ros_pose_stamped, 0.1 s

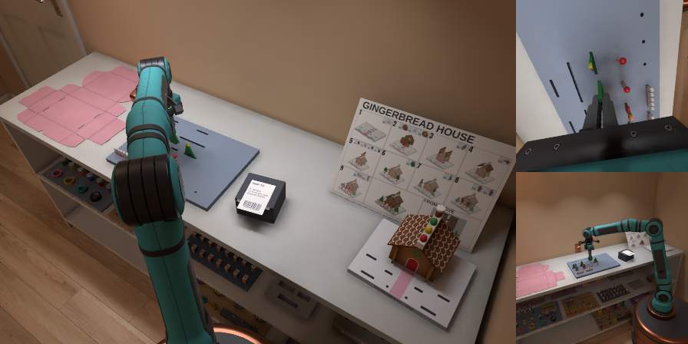R 678 297 109, 0 0 -100, -95 31 0, 5. Camera -227 -277 959, 66 21 -72, 25 -97 -5
pose: {position: {x: 0.6778, y: 0.2966, z: 0.1088}, orientation: {x: 0.588, y: -0.809, z: 0.003, w: 0.001}}
gripper: {position: 0.0051}

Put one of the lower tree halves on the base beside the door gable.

pose: {position: {x: 0.6328, y: 0.2474, z: 0.1469}, orientation: {x: 0.585, y: -0.811, z: 0.003, w: 0.001}}
gripper: {position: 0.0000}
